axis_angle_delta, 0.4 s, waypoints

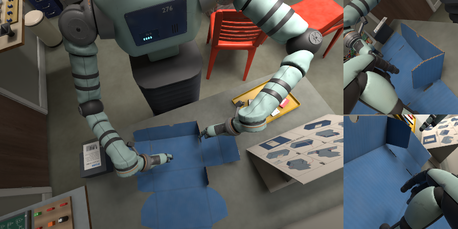R 447 -130 59, 1 1 -100, 8 100 1, 41, tips 13 3 100, 13 77 102, 5 37 63. L 409 97 116, 0 -5 -100, 10 99 -5, 61, tips 13 10 103, 13 -89 104, 5 -37 62. Base. Camera 556 -33 803, -38 -1 -93, 25 96 -11

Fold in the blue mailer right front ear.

right position: -4.1 -4.5 4.7; rotation: 0.67 0.23 -0.71 1.2; gripper: 4.2; thumb: 0.0 -0.1 -0.2; index: 0.0 0.0 -0.2; middle: 0.0 0.0 0.0
left position: 0.7 -7.8 0.8; rotation: 0.84 0.08 -0.54 1.9; gripper: 6.1; thumb: 0.0 0.0 0.0; index: 0.0 0.0 0.1; middle: 0.0 0.0 0.0
base: 0.0 0.0 0.0
